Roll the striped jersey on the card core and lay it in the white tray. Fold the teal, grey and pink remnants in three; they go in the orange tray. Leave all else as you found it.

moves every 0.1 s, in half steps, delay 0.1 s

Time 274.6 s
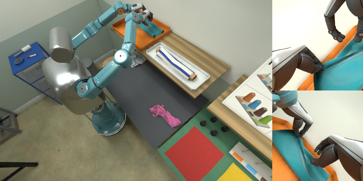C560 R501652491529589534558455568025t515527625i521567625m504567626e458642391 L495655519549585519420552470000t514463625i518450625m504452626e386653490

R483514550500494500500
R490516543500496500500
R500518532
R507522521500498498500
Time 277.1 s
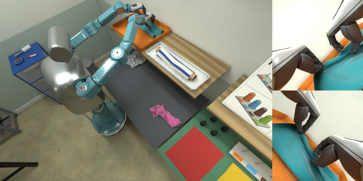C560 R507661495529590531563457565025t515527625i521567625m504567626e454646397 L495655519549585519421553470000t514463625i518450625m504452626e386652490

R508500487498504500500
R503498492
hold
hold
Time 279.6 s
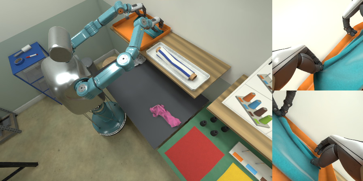C560 R521661477533591527571458556025t515527625i521567625m504567626e463646384 L495655519549585519420552470000t514463625i518450625m504452626e386652490

R515498492500504498500
R519496496
R518494500502502498500
R514494502
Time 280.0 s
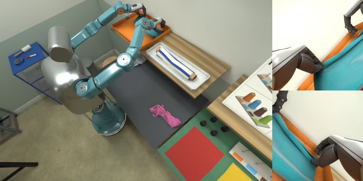C560 R525660476534590526572457555025t515527625i521567625m504567626e463646385 L495655519549585519420552470000t514463625i518450625m504452626e386652490

R510494501
R506496501
hold
hold
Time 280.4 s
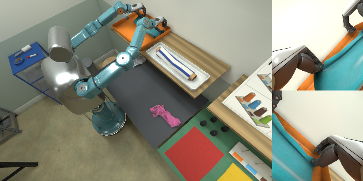C560 R527659476534590527572457554025t515527625i521567625m504567626e462646386 L495655519549585519420552470000t514463625i518450625m504452626e386652490

hold
R500494500500502498500e502506502 Le500510502
R500486500
R498478502500500498500
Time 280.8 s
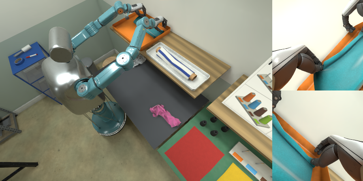C560 R527658476535590526572456554025t515527625i521567625m504567626e462647387 L495656519549585519420552470000t514463625i518450625m504452626e386654490

R496468499503498496500
R490470497500496498500
R489472494500494500500
R480474495500494500500
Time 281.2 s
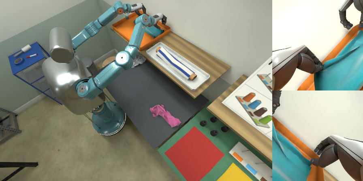C560 R525652476536589528570455555025t515527625i521567625m504567626e462644386 L495655519549585519420553470000t514463625i518450625m504452626e386653490

R473476490500494500500
R469478490500494500500
R469482490500494500500
R473488492500494500500
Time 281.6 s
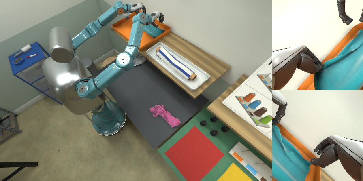C560 R519647474535589530567454558025t515527625i521567625m504567626e464643381 L495655519549585519420553470000t514463625i518450625m504452626e386653490

R479494493
R488496496
hold
hold
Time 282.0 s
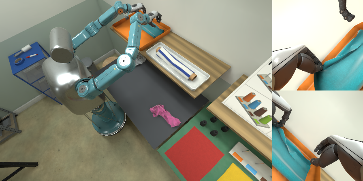C560 R516646473534589530566454559025t515527625i521567625m504567626e465642379 L495655519549585519420552470000t514463625i518450625m504452626e386653490

hold
R495502507500498500500
R490504515500496500500
R485504522500494500500
R480504528502494500500
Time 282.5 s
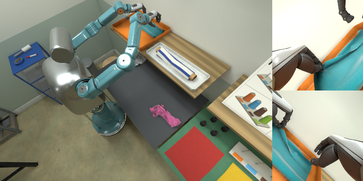C560 R515647475534589531565454560025t515527625i521567625m504567626e464643380 L495655519549585519420552470000t514463625i518450625m504452626e386653490

R477506533502492498500
R477508535502492498500e489498519 Le500500500
R475510537500492498500
R475510537502492498500
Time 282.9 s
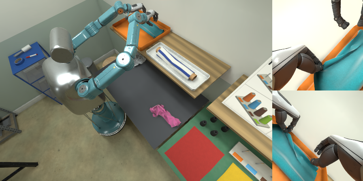C560 R510648482533588534561453563025t515527625i521567625m504567626e462643384 L495655519549585519420552470000t514463625i518450625m504452626e386653490

R477510537502490500500
R479510538502490500500
R477512539500492498500
R476512541502492498500
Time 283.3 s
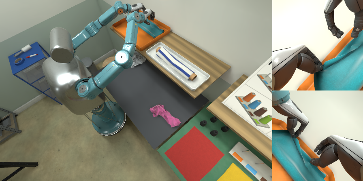C560 R505650490531588537557452567025t515527625i521567625m504567626e459644390 L495655519549585519420552470000t514463625i518450625m504452626e386653490

R478512545502492498500
R479512548502492498500
R486516545502492498500
R493518537502492500500
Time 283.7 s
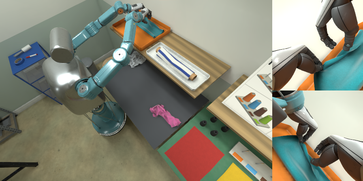C560 R500653499529587539552451570025t515527625i521567625m504567626e454646398 L495655519549585519420552470000t514463625i518450625m504452626e386653490

R501522526500494500500e474500525
R506522517
R511518512
R509520509
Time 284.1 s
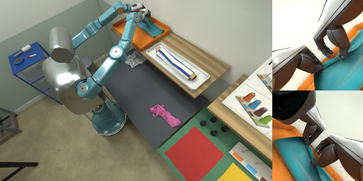C560 R500657505528587540550451571025t515527625i521567625m504567626e449647403 L495655519549585519420552470000t514463625i518450625m504452626e386653490

hold
R502504500
hold
hold
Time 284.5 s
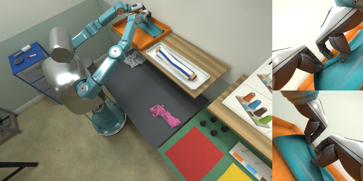C560 R501659505528587541550451571025t515527625i521567625m504567626e448648404 L495655519549585519420552470000t514463625i518450625m504452626e386653490

hold
R504500499
R507500495500502500500
R509502491500504500500
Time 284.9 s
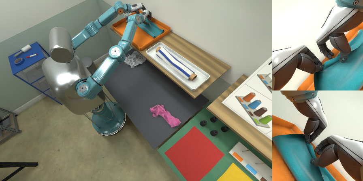C560 R502659505528587540550451571025t515527625i521567625m504567626e448648404 L495655519549585519420552470000t514463625i518450625m504452626e386653490

R514504488500506500500
R516504484500506500500
R517502482500508500500
R517502480498508500500
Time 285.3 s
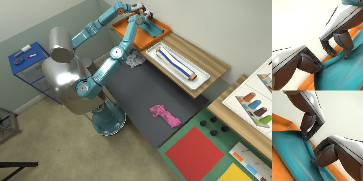C560 R505660502530587539554451568025t515527625i521567625m504567626e451648401 L495655519549585519420552470000t514463625i518450625m504452626e386653490

R517502480498508500500
R515502480500506500500
R513500480500506500500
R513500478500508500500
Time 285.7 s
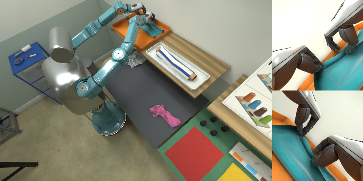C560 R508660498532587537557451566025t515527625i521567625m504567626e455648397 L495655519549585519420552470000t514463625i518450625m504452626e386653490

R515500480500508500500
R515502480500506502500
R515500480500506502500
R515500480500506500500
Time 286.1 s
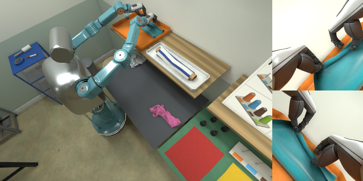C560 R511660493533587535561451563025t515527625i521567625m504567626e458648394 L495655519549585519420552470000t514463625i518450625m504452626e386653490

R515500480500506500500
R515500480500506500500
R515500478e513492482
R515500480500504500500
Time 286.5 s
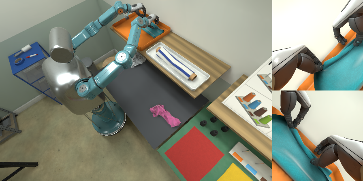C560 R515660489535587534563451560025t515527625i521567625m504567626e460647390 L495655519549585519420552470000t514463625i518450625m504452626e386653490

R515500480500506500500
R513500480
R513500478500504500500
R515500478500504500500
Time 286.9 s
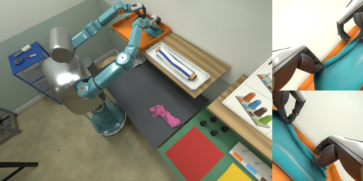C560 R518660484536587533565451558025t515527625i521567625m504567626e463647386 L495655519549585519420553470000t514463625i518450625m504452626e386653490

R515500478500504500500
R515500478500504500500
R513502480500504500500
R513502480500504500500
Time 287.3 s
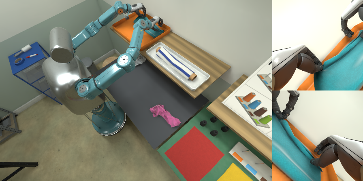C560 R521660480537587532567451556025t515527625i521567625m504567626e465647383 L495655519549585519420553470000t514463625i518450625m504452626e386653490

R510500483
R508498487500502500500
R505500491
R503500494
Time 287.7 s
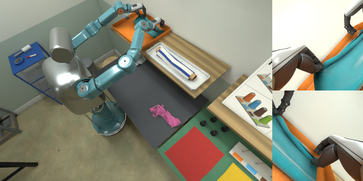C560 R523660477538587531567451555025t515527625i521567625m504567626e466648380 L495655519549585519420552470000t514463625i518450625m504452626e386653490

hold
hold
hold
R498502500497502504500t500503499i500499499m500499499
R496504497493502507500t500509498i500495499m500497499
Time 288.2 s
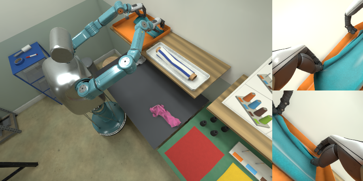C560 R523660476538587531568451555025t515527625i521567625m504567626e466647380 L495655519549585519420552470000t514463625i518450625m504452626e386653490

R496504497493500507500t500504500i500498500m500497500
R496502497495500507500t500504500i500497500m500496500
R498502498495500507500i500497501m500496501
R500502500493500507500t500504500i500496500m500495500
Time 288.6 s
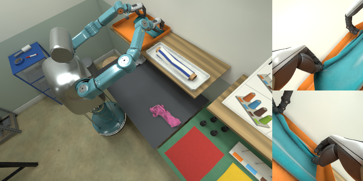C560 R522661476533591527571457557016t515533624i521564625m504563625e465647382 L495655519549585519420552470000t514463625i518450625m504452626e386653490

R500502502493500507500i500496500m500495500
R500502500493500507500t500501499m500498499
R500502498495500507500t501511496i499492497m500496498
R500500500495500507500t502520492i499486495m500493497
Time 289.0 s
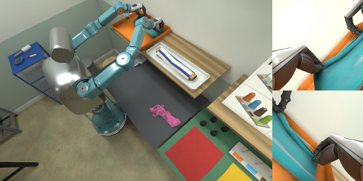C560 R522662475528593522572464559008t516536624i521559625m504558625e462646386 L495655519549585519420552470000t514463625i518450625m504452626e386653490

R500500500493500507500t502523491i499485494m500492497
R498502500493500507500t499491503i500505502m500501502
R498502500495502509500m500499503
R498502498495502507500
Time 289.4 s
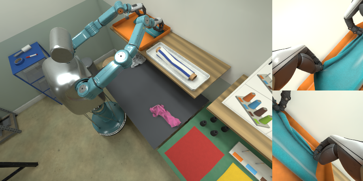C560 R522662475523596518574471560000t515541623i521556624m504554624e458644392 L495655519549585519420552470000t514463625i518450625m504452626e386653490

Rm500495500
R498500500498500502500m500494499
Rt500504499i500499499m500498499
Rt501514496i500492497m500497498
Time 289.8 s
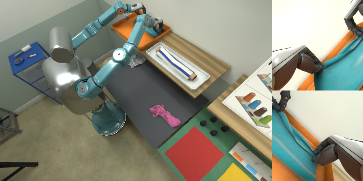C560 R521662475520597516575475561006t515534625i521560625m504549625e456644394 L495655519549585519420552470000t514463625i518450625m504452626e386653490

Rt502523492i500486495m501495497
Rt503524490i499485494m501493496
Ri499488495
hold
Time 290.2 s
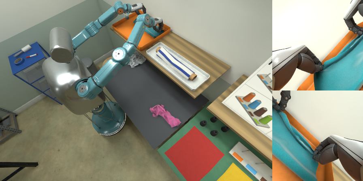C560 R521662475520597516575475561000t516542623i521554624m505549625e456644394 L495655519549585519420552470000t514463625i518450625m504452626e386653490

hold
Rm500492496
Ri499488495
hold
hold
Rt503521491i500487495
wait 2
Rm501492496
Rt502522490i499486494
R502498500
